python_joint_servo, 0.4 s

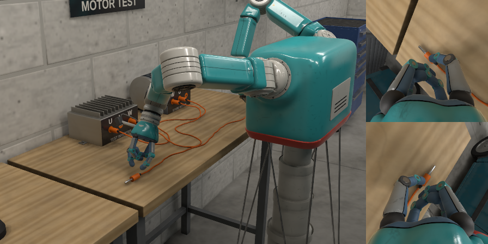R joints 123 32 -130 125 111 -63 -90, 301 -235 42, -12 -52 -84, -99 5 11, 30, tips 0 -14 121, -12 0 96, 0 30 123, 17 0 76. L joints 72 102 -93 132 -116 88 41, 294 535 47, -3 55 -84, 98 -13 -12, 30, tips 0 14 121, -12 0 96, 0 -30 123, 17 0 76. Torso joints 422. Base. Camera -494 1421 600, 54 -77 -34, -82 -58 1
right.servo_j([2.154, 0.556, -2.265, 2.180, 1.944, -1.107, -1.573])
right.gripper.move(0.030)
right.move_thumb(0.000, -0.014, 0.121)
right.move_index(-0.012, 0.000, 0.096)
right.move_middle(0.000, 0.030, 0.123)
right.move_ring(0.017, 0.000, 0.076)
left.servo_j([1.251, 1.781, -1.616, 2.305, -2.018, 1.539, 0.724])
left.gripper.move(0.030)
left.move_thumb(0.000, 0.014, 0.121)
left.move_index(-0.012, 0.000, 0.096)
left.move_middle(0.000, -0.030, 0.123)
left.move_ring(0.017, 0.000, 0.076)
torso.move(0.422)
base.move(0.000, 0.000, 0.000)

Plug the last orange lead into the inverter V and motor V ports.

right.servo_j([2.095, 0.498, -2.282, 2.172, 1.864, -1.068, -1.528])
right.move_thumb(0.000, -0.013, 0.121)
right.move_index(-0.019, 0.000, 0.084)
right.move_ring(0.017, 0.000, 0.079)
left.servo_j([1.221, 1.718, -1.624, 2.240, -1.987, 1.549, 0.834])
left.move_thumb(0.000, 0.015, 0.121)
left.move_index(-0.018, 0.000, 0.084)
left.move_middle(0.000, -0.029, 0.123)
left.move_ring(0.017, 0.000, 0.080)
